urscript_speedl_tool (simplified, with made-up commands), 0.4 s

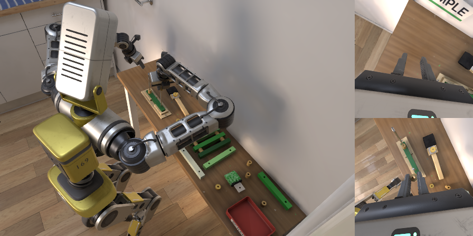R -52 789 868, -12 91 40, 96 0 29, 17. L -184 891 1156, 29 91 31, 73 0 -68, 34. Base. Camera 973, 2 76 65, 100 -2 0

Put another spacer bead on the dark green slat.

right: speedl(in_tool([0.040, 0.000, 0.025, 0.00, 0.00, 0.00]), a=5)
right: rq_move(255)
left: speedl(in_tool([0.000, 0.000, 0.000, 0.00, 0.00, 0.00]), a=5)
left: rq_move(176)
set_base([0.000, 0.000, 0.000])
